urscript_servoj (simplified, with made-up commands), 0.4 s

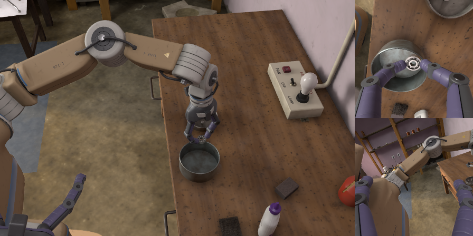R joints 97 35 -34 124 -44 24 -135, 289 0 434, -19 98 -7, 91 15 -38, 126, tips 0 -74 146, 0 74 147. L joints 126 26 -129 54 -74 35 -29, 558 365 81, 7 -5 -100, 83 55 2, 20, tips 0 18 146, 0 -19 146. Torso joints 183. Camera 538 -270 910, -5 65 -76, 100 8 0
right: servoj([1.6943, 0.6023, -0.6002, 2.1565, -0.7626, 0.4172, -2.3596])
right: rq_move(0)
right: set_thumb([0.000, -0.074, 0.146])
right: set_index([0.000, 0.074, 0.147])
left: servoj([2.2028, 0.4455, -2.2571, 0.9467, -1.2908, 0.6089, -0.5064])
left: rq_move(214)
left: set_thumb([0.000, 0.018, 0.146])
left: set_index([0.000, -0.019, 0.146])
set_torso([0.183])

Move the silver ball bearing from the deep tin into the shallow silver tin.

left: servoj([2.1624, 0.5116, -2.4022, 0.7024, -1.2459, 0.7354, -0.6140])
left: rq_move(243)
left: set_thumb([0.000, 0.013, 0.144])
left: set_index([0.000, -0.012, 0.144])
